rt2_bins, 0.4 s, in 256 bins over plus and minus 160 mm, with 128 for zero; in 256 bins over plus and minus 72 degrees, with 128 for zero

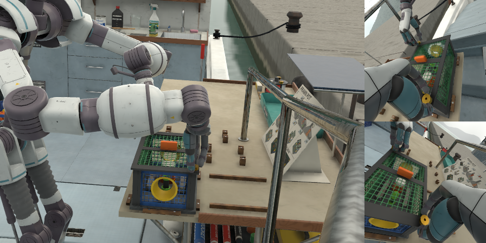R 752 -312 1052, 0 -1 -100, 7 100 -1, 28, tips 21 34 153, 30 82 155, 6 82 154. L 514 -51 1053, -1 0 -100, -78 62 1, 27, tips 22 -34 154, 30 -81 154, 6 -82 155. Base. Camera 1020 -1632 1659, -22 92 -33, 97 25 6

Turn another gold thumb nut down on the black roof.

0 129 127 126 128 128 174 212 128 132 128 128 127 128 128 127 128 128 127 126 128 129 174 220 128 123 128 128 132 128 128 131 128 128 128 128
